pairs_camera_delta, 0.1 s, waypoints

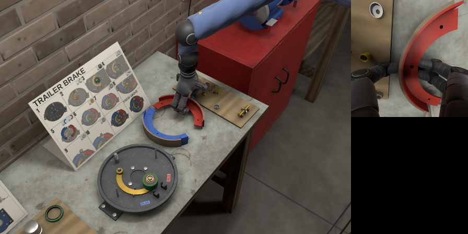R 49 -46 1554, 1 67 74, -57 61 -54, 34, tips 0 -29 159, 15 27 160, -15 27 160. Base. Camera 1140, -1 -67 -74

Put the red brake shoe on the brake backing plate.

position x=-1 y=-1 z=-1 rotation rx=+0.0 ry=-0.6 rz=-0.2 grip=-14 thumb thumb_x=+0 thumb_y=+16 thumb_z=-8 index index_x=+0 index_y=-14 index_z=-6 middle middle_x=+0 middle_y=-14 middle_z=-6 | base forward=+0 left=+0 turn_left=+0.0
